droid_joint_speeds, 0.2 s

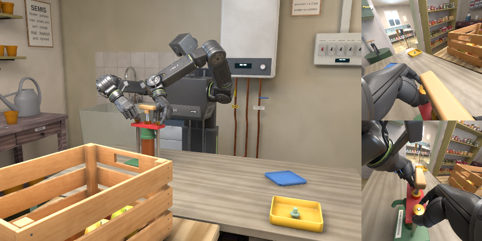R joints 99 28 -92 69 134 -64 -13, 564 -21 1040, -41 29 -87, 55 84 2, 15, tips 13 19 105, 13 57 106, 5 36 62, -8 34 55, -18 32 50. L joints 135 7 -133 100 91 -78 166, 567 87 1040, 49 -9 -87, -22 -98 -2, 13, tips 13 -21 104, 12 -57 106, 5 -36 62, -8 -33 55, -18 -33 50. Torso joints 659. Base. Camera 1689 730 1302, -88 -43 -20, -43 90 1

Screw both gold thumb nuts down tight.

[0.05, 0.12, -0.07, 0.23, -0.10, 0.23, 0.28, 1.00, 0.000, 0.029, -0.001, 0.000, 0.006, 0.000, 0.000, 0.000, 0.000, 0.000, 0.000, 0.000, 0.000, 0.000, 0.000, 0.02, 0.09, 0.00, 0.12, -0.14, 0.13, -0.09, 0.88, 0.000, 0.000, 0.000, 0.000, -0.007, 0.000, 0.000, 0.000, 0.000, 0.000, 0.000, 0.000, 0.000, 0.000, 0.000, 0.000, 0.000, 0.000, 0.00]
